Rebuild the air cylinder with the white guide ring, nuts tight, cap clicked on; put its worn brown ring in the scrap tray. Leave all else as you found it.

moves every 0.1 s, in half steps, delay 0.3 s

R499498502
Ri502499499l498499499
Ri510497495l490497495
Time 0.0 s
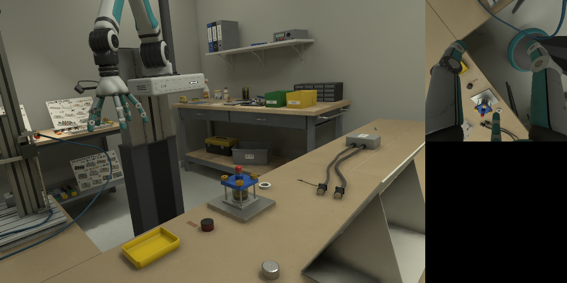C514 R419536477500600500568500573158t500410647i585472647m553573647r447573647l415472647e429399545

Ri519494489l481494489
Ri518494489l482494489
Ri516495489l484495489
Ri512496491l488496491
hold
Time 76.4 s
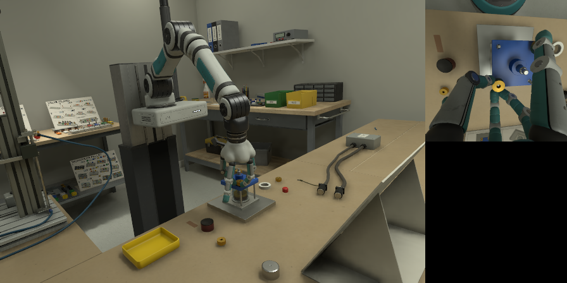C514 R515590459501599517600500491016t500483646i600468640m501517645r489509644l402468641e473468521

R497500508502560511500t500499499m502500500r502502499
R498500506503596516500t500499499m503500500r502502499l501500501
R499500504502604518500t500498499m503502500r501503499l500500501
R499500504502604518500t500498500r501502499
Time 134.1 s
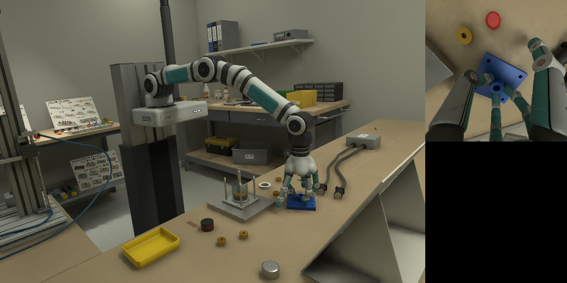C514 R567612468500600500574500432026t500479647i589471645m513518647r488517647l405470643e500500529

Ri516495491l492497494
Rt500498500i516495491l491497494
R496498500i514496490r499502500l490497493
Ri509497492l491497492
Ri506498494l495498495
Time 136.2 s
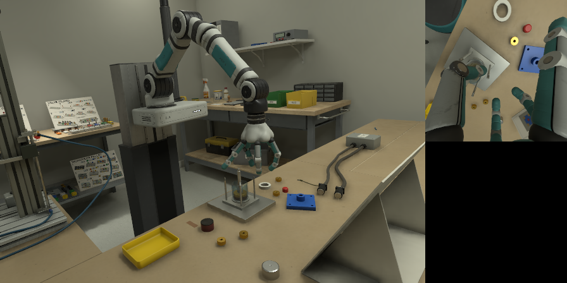C514 R530582472501600500542499409065t500459646i613464629m524533646r476533646l387463629e480458534

R469500503502510501500l498499498
R487500501l498499498
R496500500
Rl496499496
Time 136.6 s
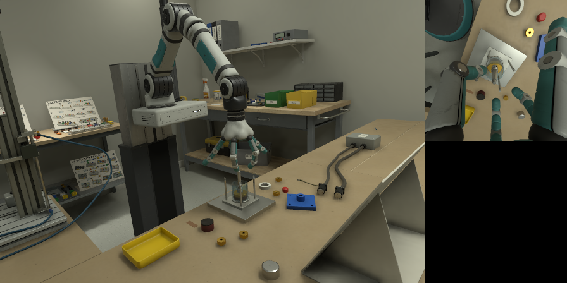C514 R516579473501600500528500404066t500459646i613464629m524533646r476533646l391465632e471449536

Rl496499496
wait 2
R500518500
R500538500
R500554500
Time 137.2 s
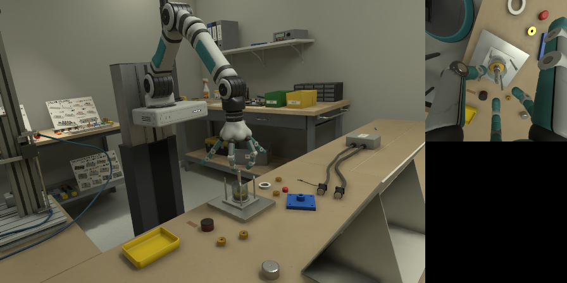C514 R515580473500600500527500404066t500459646i613464629m524533646r476533646l390464632e471449536

R500564500498500499500
R499568502
R497564501
R497548501
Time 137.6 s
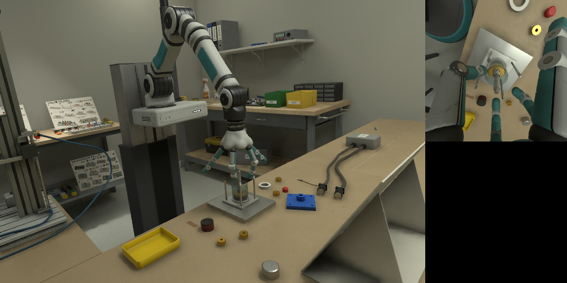C514 R515589473500600501527501404066t500459646i613464629m524533646r476533646l390464632e473453533

R497532501
R497516501
hold
hold
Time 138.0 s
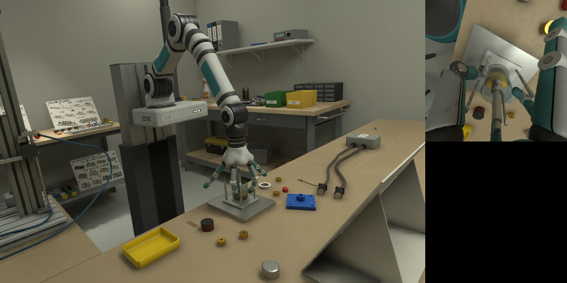C514 R515601473500600500527500404066t500459646i613464629m524533646r476533646l390464632e477461528

Rt500501500m499499500r501499500l497499497
Rt500504500m497496500r503496500
hold
Rt500504500m497496500r503496500
Rt500504500m497496500r503496500
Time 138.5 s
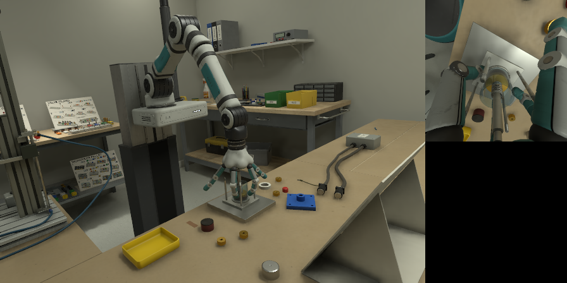C514 R515603473500600500527500404065t500459646i613464629m524533646r476533646l390464632e477462527

Rt500504500m497496500l498499498
Rt500504500m500501500r503496500
Rt500502499m498498499r501498499
Rt500507497i498500502m495494497r504495497l501500500
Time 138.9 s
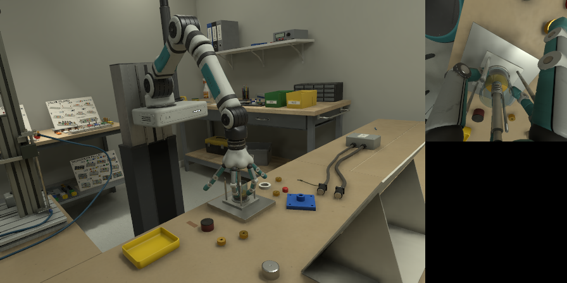C514 R515603473500600500527500404054t500465646i613464629m521528647r480528647l389464631e477462527

Rt500511496i494502505m492490496r506491496l504501503
Rt500512495i493502506m493490496r507491496l506502505
Rt500512495i494502505m493490496r507491496l505502504
Ri494502505l503501502
Ri494502505l502501501
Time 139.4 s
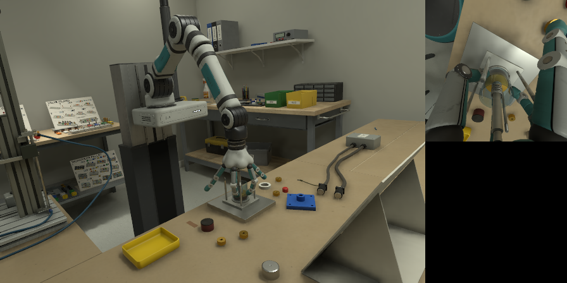C514 R515603473500600500527500404051t500467646i609465633m520527646r480527646l394465635e477462527

Ri494502504
R499494502
R499478502
R497456501i496501503l496499497
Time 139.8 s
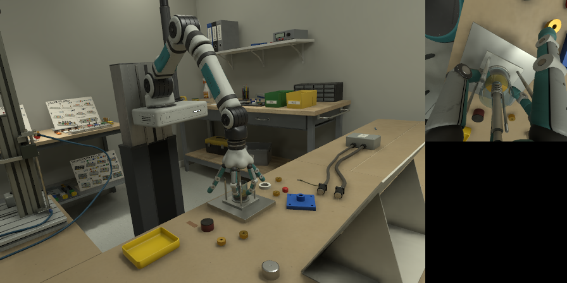C514 R515603473500600500527500404050t500467646i602467638m520527646r481527646l403468642e477462527

R497432501i494502503
R497414501i496501502
R500406500i500500499
R500408500i498501501
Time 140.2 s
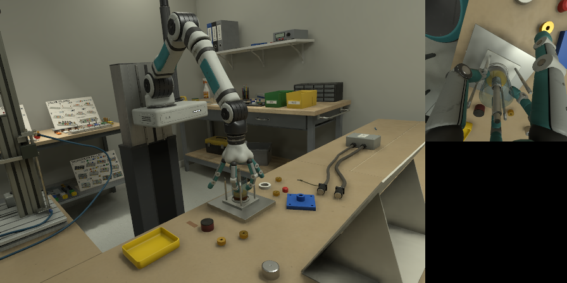C514 R515597473500600500527500404050t500467646i598468641m520527646r481527646l405469643e476459529

R501416498i496501502
R503428492
R513458475
R527492457500502500500i498501501r507491496
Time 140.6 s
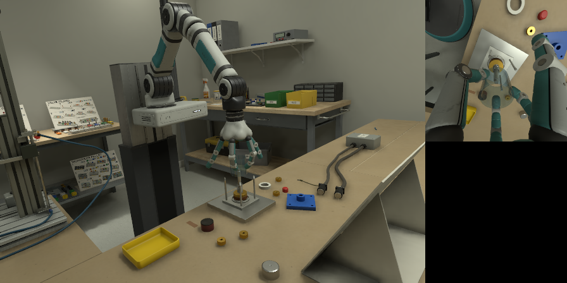C514 R516577473500600499527499404050t500467646i594470643m520527646r481527646l405469643e471449536

R540530438500504500500
R545558429
R545574429500502500500
R545580431
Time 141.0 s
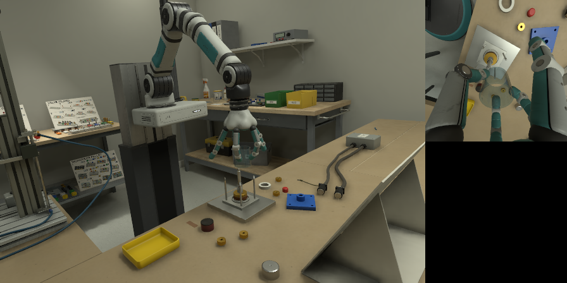C514 R520571466500600500526500403050t500467646i590471645m520527646r481527646l405469643e471449536

R541586436498502499500
R536590443498504499500
R530584454
R521574465
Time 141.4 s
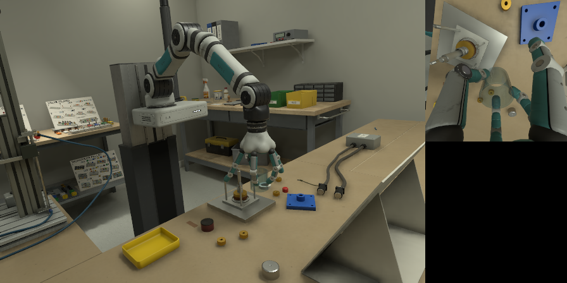C514 R531588451499600501524501403050t500467646i590471645m520527646r481527646l405469643e479469524

R511558481
R505542493t500509497m494493497r506493497l496499498
R501520498t500503499m498497499r502498499l499500499
R500506500t500499500m501500500r500501500l501500500
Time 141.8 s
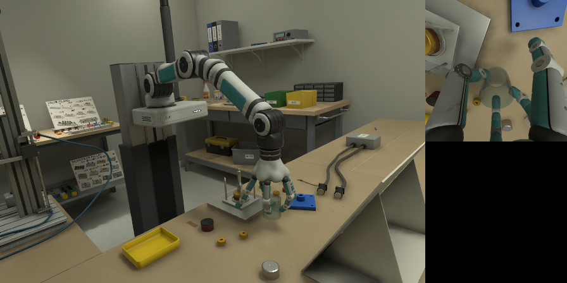C514 R537605441499600501522501403050t500467646i590471645m520527646r481527646l405469643e485494516

Rm500501500
Rm500501500r499501500l503501502
Rt500499500m500501500l501500501
Rt500497500i504499498m502503500r498503500l499500500
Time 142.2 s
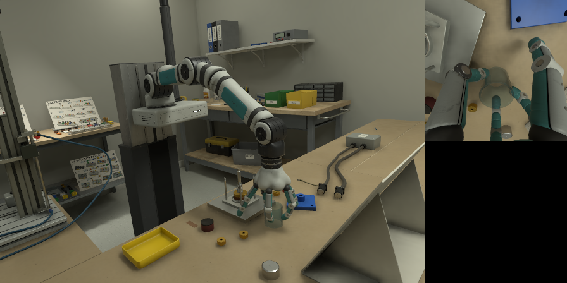C514 R537609441500600500523500403053t500465646i590471645m521528646r480528646l405469643e485500516

Rt500495500m503504500r498503500l497499499
Rt500497500i508497496m502503500r498503500l493498495
R497494501t500498500i513496492l490496492
R497476501i513496491r499501500l492497494
